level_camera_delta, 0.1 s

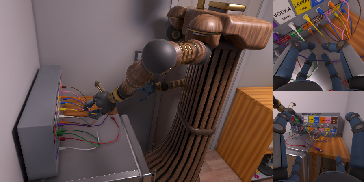R 67 654 1359, -84 -17 -51, -48 68 56, 195, tips 0 -110 179, 109 0 179, 0 109 179, -109 0 179. L -203 637 959, -70 66 28, -16 -52 84, 33, tips 0 27 179, 27 0 179, 0 -26 179, -27 0 178. Base. Camera 810, 4 45 89, 100 -10 0

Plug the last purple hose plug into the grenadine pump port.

R500500500500500500500t500500500i500500500m500500500r500500500 L512506534501519499500t500499500i500500500m500500500r500500500 B500500500
